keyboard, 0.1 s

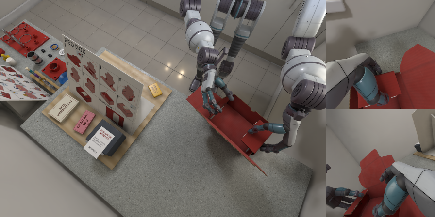R 262 671 291, 59 28 -76, -74 -20 -65, 86, tips 17 3 152, 30 107 155, 4 113 154. L 392 691 135, -61 79 -4, -61 -44 65, 72, tips 22 -12 153, 30 -104 154, 6 -104 154. Base. Camera 1620, -2 93 37, 100 2 0

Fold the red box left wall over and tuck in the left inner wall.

R> r2 w2 z18 thumb 2 -1 0 index 0 4 0 middle 1 0 0 L> x1
